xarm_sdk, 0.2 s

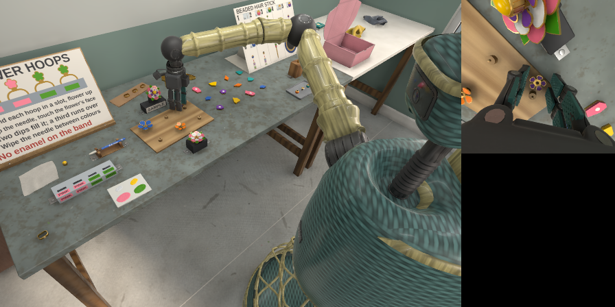R 697 -487 28, 0 0 -100, -9 -100 0, 42. Base. Camera 391 396 706, 5 -69 -72, -99 -15 7
arm.set_servo_cartesian([696.8, -486.9, 27.9, 179.8, -0.1, -5.1])
arm.set_gripper_position(319)
base.move(0.0, 0.0, 0.0)

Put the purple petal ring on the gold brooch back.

arm.set_servo_cartesian([695.5, -484.8, 28.3, 179.6, -0.1, 2.6])
